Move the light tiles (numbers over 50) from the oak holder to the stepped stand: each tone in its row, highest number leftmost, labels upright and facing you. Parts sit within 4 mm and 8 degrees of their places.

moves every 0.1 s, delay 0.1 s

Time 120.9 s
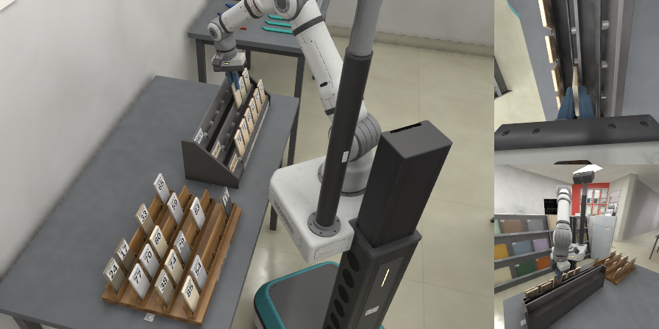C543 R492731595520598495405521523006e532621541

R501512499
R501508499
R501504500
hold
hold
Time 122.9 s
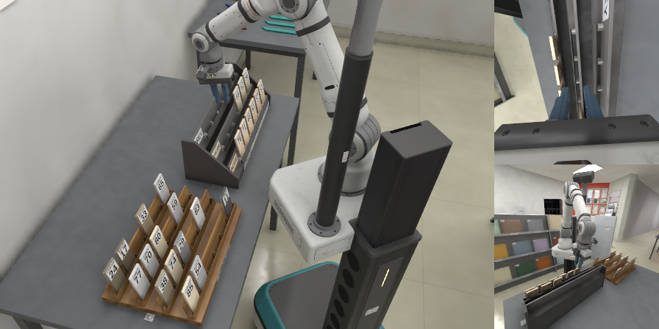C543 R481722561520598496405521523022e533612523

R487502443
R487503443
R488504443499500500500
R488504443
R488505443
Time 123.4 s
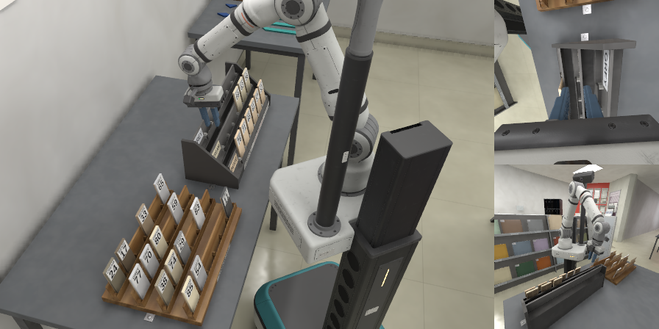C543 R475724532520598496405521523022e532609510

R487505443
R488506443
R488506443
R488507443
R488507443
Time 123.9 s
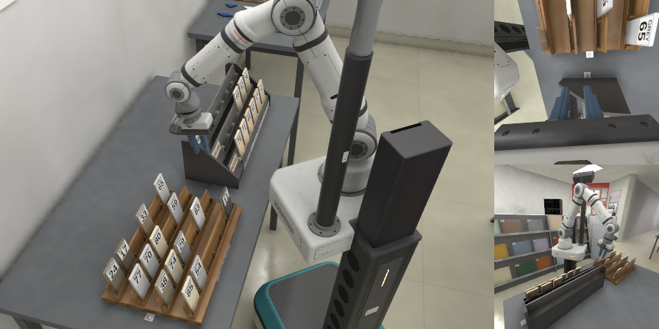C543 R469727502520598496405521523022e528609499

R488506443
R487504443
R487503444
R487503443
R487503443
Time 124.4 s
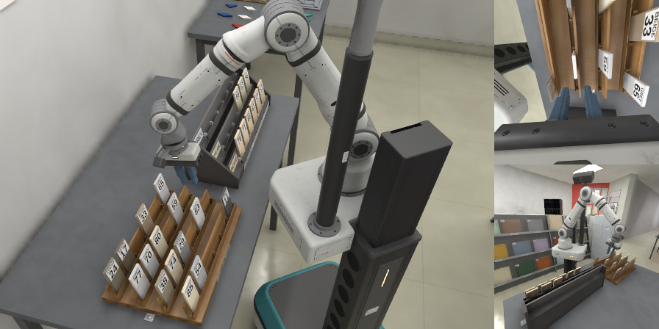C543 R462729473521598496405521523022e522613486

R488504443
R488505443
R488506443
R488507444
R490510445
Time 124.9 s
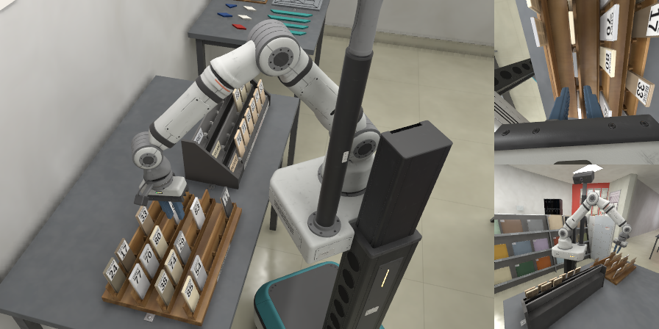C543 R456732443521598496405521523022e516619472

R491514449
R495518461
R498518475
R500512489
R500504497499500501500
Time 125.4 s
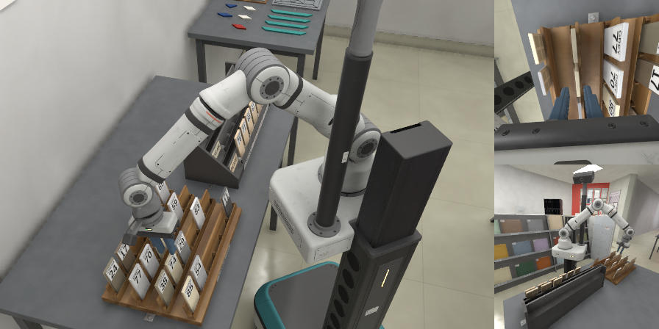C543 R453739423521598496405521523022e510629460

R500500500
hold
R500501500
R501508500
R503517500
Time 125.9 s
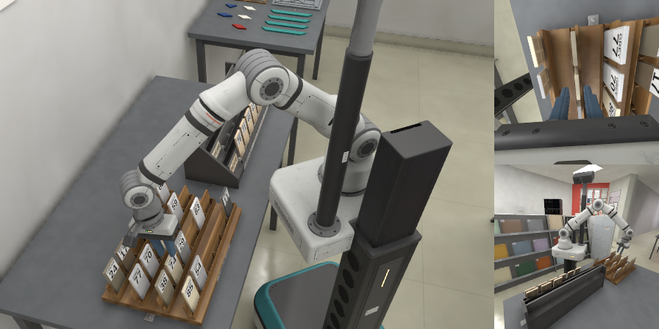C543 R453740423520598495405520523022e509630460

R504521499
R505521499
R504515499
R502509500499500500478
R500504500
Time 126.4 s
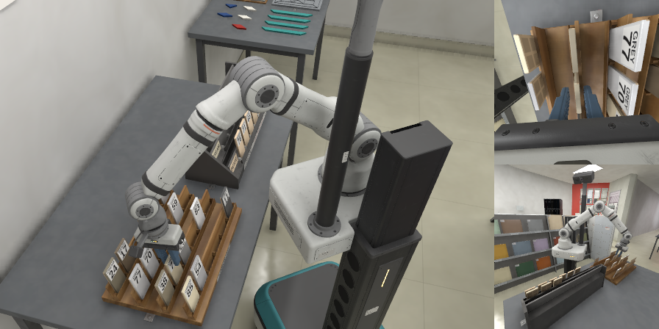C543 R455749422520598495405521523022e507633458

hold
hold
R501500500
hold
hold
hold
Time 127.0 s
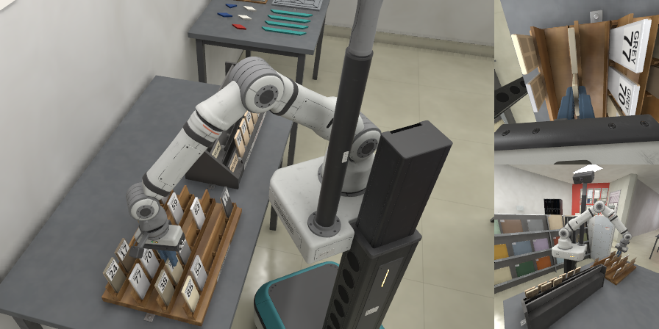C543 R455750422520598494405521523006e507633458

hold
R498488500
R496475501
R493458502
R492449503
R492444506
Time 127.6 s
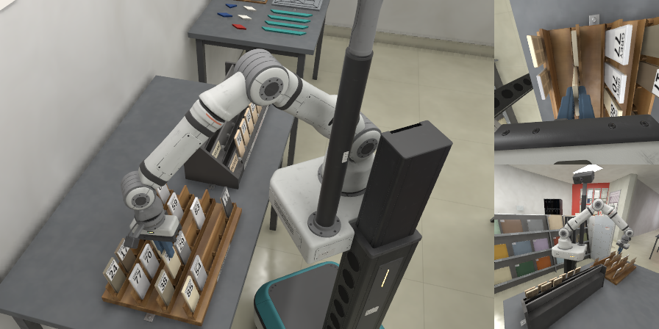C543 R453738423520598494405521523006e509630460

R494447512
R498454525
R501462537
R506472547
R509481553
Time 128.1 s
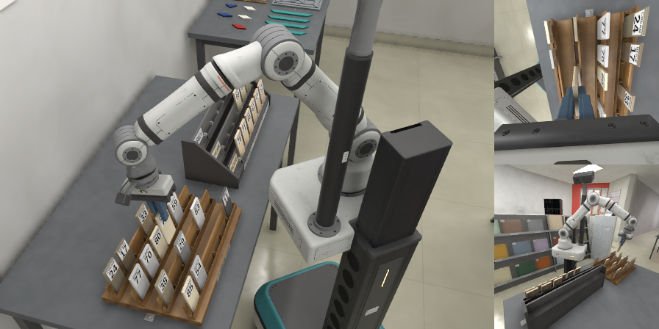C543 R451715434520598494405521523006e517619468

R511490557
R512496558
R513500558501500499500
R514502558
R513502558501500500500
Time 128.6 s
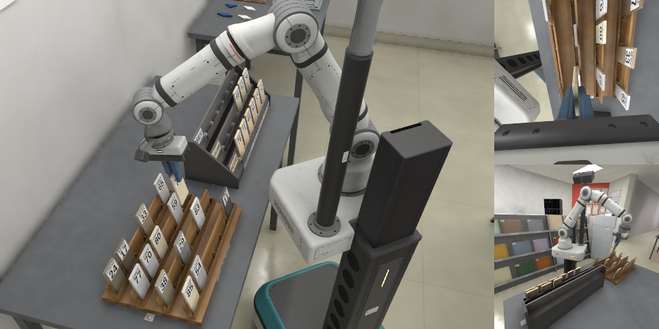C543 R458711464520598494405521523006e526611482

R513502557
R514501558
R514501558
R513500558
R513499558
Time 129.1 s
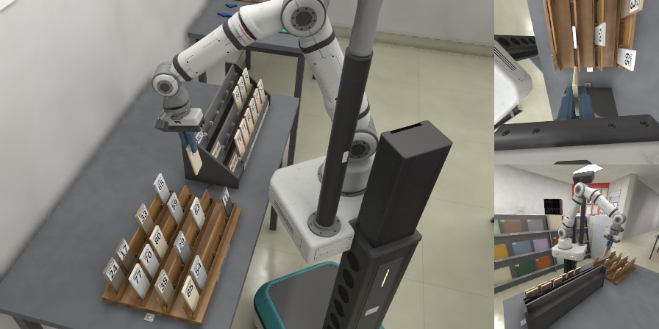C543 R465712494520598494405521523006e532607493

R513499558
R513499557
R513500557
R513500558
R513501558
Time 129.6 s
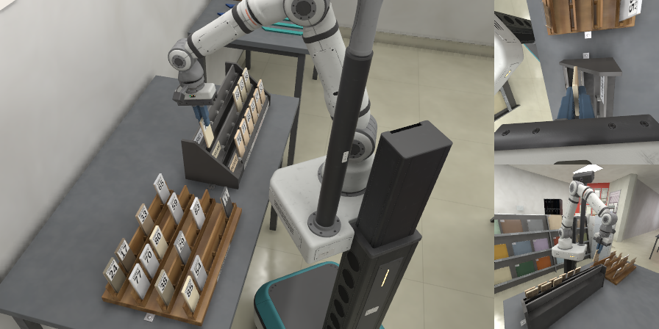C543 R472712526520598494405521523006e536606506

R513501558
R513502558
R513504557
R514505557
R514506557
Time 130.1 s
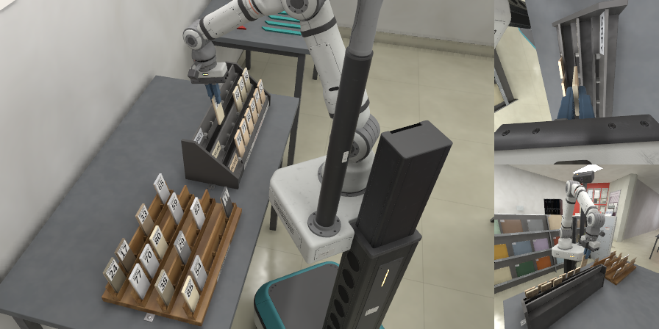C543 R478713553520598494405521523006e536608515

R514509556
R514513552
R512516539
R510517524
R505511510
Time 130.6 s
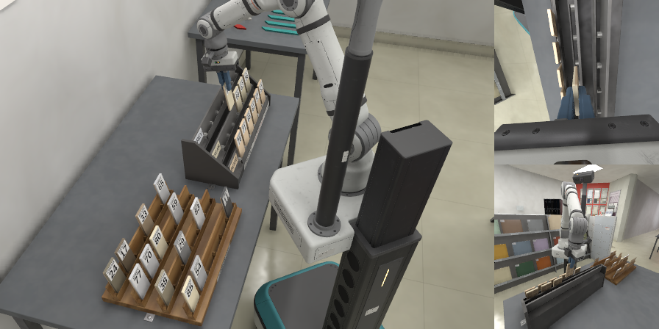C543 R486721579520598494405521523006e534614530

R502504503
R500500500
hold
R500501500
R501509499
R503518499
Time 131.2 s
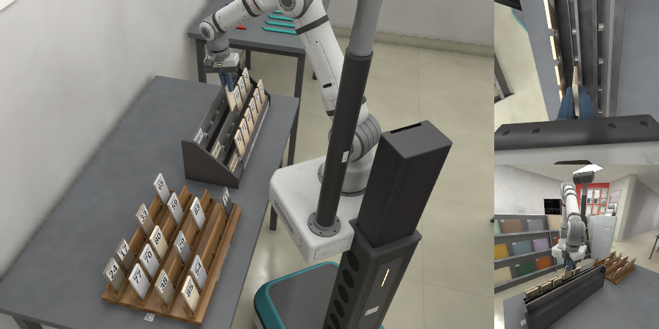C543 R486722580520598495405520523006e534615531

R505525499
R506527499
R504524499
R502519499
R501513499
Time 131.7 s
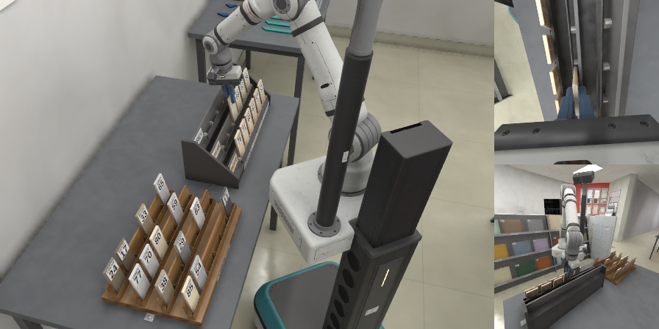C543 R488734579520598495405521523006e531618534

R502508499
R501504500
hold
R500500500
R500500500500500500500
R500500500500500500516
hold
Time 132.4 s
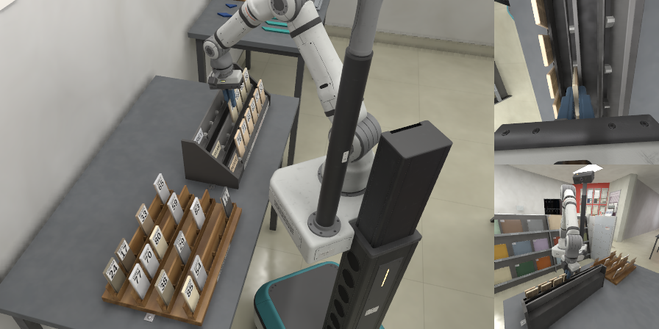C543 R489738579520598494405521523006e529619536

R500498500
R499497500
R499494500
R497487500
R495479499
